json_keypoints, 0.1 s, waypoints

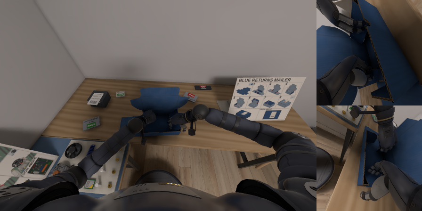R 414 -123 52, -5 -13 -99, 37 92 -14, 68, tips 15 6 125, 21 88 125, 4 90 125, -12 92 120, -28 89 109. L 500 71 40, 56 33 -76, -41 91 9, 0, tips 17 -43 124, 22 -55 126, 7 -52 125, -12 -48 120, -28 -50 110. Base. Head -1 52. Camera 122 -1 664, 61 -1 -79, -1 -100 0
{"right": {"points": [419.7, -107.9, 170.9, 397.8, -163.3, 57.9, 430.3, -83.0, 46.1], "thumb": [15.3, 6.3, 124.7], "index": [21.3, 88.0, 125.3], "middle": [4.1, 89.7, 125.4], "ring": [-11.7, 92.1, 120.0], "little": [-27.5, 89.2, 108.7]}, "left": {"points": [432.3, 31.9, 131.5, 495.7, 80.1, 41.1, 503.9, 62.0, 39.4], "thumb": [17.2, -42.5, 124.0], "index": [22.5, -55.4, 125.7], "middle": [7.2, -51.7, 125.3], "ring": [-12.4, -48.2, 119.8], "little": [-27.9, -50.1, 109.6]}, "base": [0.0, 0.0, 0.000], "head": [-0.010, 0.911]}

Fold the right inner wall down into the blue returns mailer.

{"right": {"points": [415.3, -97.6, 171.0, 380.1, -148.5, 59.7, 427.8, -79.5, 45.6], "thumb": [14.9, 6.5, 124.7], "index": [21.4, 87.9, 125.4], "middle": [4.1, 85.4, 125.9], "ring": [-12.3, 88.1, 121.5], "little": [-27.1, 88.7, 108.8]}, "left": {"points": [434.2, 31.8, 122.6, 495.4, 80.9, 31.3, 503.7, 62.7, 29.3], "thumb": [19.8, -79.6, 102.1], "index": [19.5, -33.5, 115.6], "middle": [5.3, -40.5, 119.2], "ring": [-12.1, -46.6, 118.9], "little": [-27.8, -50.1, 109.6]}, "base": [0.0, 0.0, -0.001], "head": [0.002, 0.907]}
